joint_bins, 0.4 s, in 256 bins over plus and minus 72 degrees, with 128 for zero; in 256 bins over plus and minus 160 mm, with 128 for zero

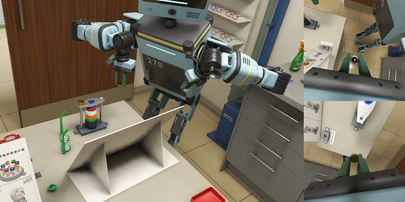R joints 123 19 -81 103 -79 100 -107, 431 -36 196, -1 -1 -100, 22 -98 0, 24. L joints 138 75 -90 128 135 -85 126, 316 237 242, -20 -49 -85, -93 36 1, 23. Torso joints 422. Base. Camera 1400 677 888, -74 -41 -54, -55 83 12

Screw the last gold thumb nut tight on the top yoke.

136 124 121 94 129 129 60 28 128 128 128 128 128 128 128 32 128 128 128 128
